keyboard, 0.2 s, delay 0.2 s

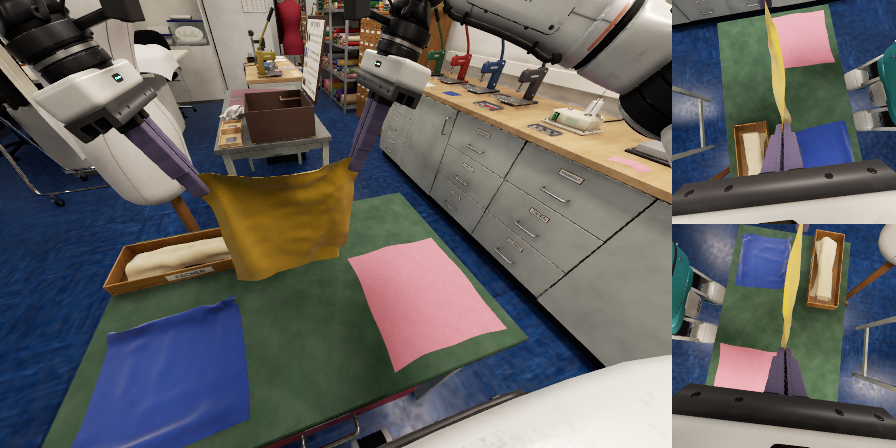R 36 203 383, -31 95 -10, -30 1 95, 2. L -221 203 304, 32 94 9, 29 -1 -96, 2. Base. Head -17 43. Camera 1298, 0 68 73, 100 0 0

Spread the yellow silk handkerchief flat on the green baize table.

R> a3 f8 w11 x1 L> a3 f8 w12 x1
